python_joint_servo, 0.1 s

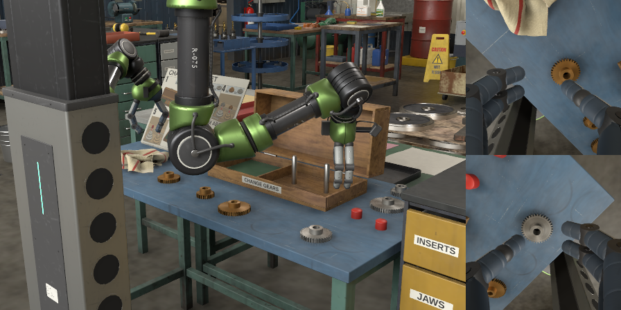R joints 38 -10 126 41 -103 114, 366 -354 155, 0 0 -100, -74 -67 0, 40, tips 0 -29 146, 12 28 147, -12 28 147. L joints 36 -11 126 40 -102 115, 370 345 156, 0 0 -100, 74 -68 0, 40, tips 0 29 146, 12 -28 146, -12 -28 146. Torso joints 681. Base. Camera -733 -1085 600, 69 67 -29, 69 -72 -1
right.servo_j([0.660, -0.182, 2.192, 0.708, -1.799, 1.983])
right.gripper.move(0.040)
right.move_thumb(0.000, -0.029, 0.146)
right.move_index(0.012, 0.028, 0.147)
right.move_middle(-0.012, 0.028, 0.147)
left.servo_j([0.628, -0.188, 2.201, 0.698, -1.785, 2.003])
left.gripper.move(0.040)
left.move_thumb(0.000, 0.029, 0.146)
left.move_index(0.012, -0.028, 0.146)
left.move_middle(-0.012, -0.028, 0.146)
torso.move(0.681)
base.move(0.000, 0.000, 0.000)

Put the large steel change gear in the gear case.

right.servo_j([0.634, -0.157, 2.158, 0.703, -1.788, 1.985])
right.gripper.move(0.042)
right.move_thumb(0.000, -0.031, 0.146)
right.move_index(0.012, 0.030, 0.147)
right.move_middle(-0.012, 0.030, 0.147)
left.move_index(0.012, -0.028, 0.147)
left.move_middle(-0.012, -0.028, 0.147)
